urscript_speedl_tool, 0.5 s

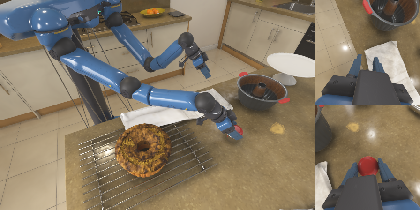R 310 558 414, 70 72 -3, -4 0 -100, 61. L 257 491 754, 59 80 -9, -14 0 -99, 36. Camera 614, -3 69 72, 100 4 0

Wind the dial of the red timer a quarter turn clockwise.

speedl(in_tool([0.000, 0.000, 0.000, -0.50, 0.01, 0.51]), a=5) # right
rq_move(117) # right
speedl(in_tool([0.000, 0.000, 0.000, 0.00, 0.00, 0.00]), a=5) # left
rq_move(158) # left
